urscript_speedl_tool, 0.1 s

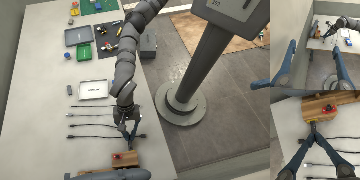R -43 668 136, 4 89 -46, -100 0 -9, 4. L 327 343 134, -81 51 -27, -25 11 96, 124. Camera 713, -3 88 48, 100 3 0

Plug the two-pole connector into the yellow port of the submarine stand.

speedl(in_tool([-0.028, 0.003, -0.015, 0.00, 0.00, 0.00]), a=5) # right
rq_move(255) # right
speedl(in_tool([-0.001, -0.001, -0.001, 0.00, 0.00, 0.00]), a=5) # left
rq_move(0) # left
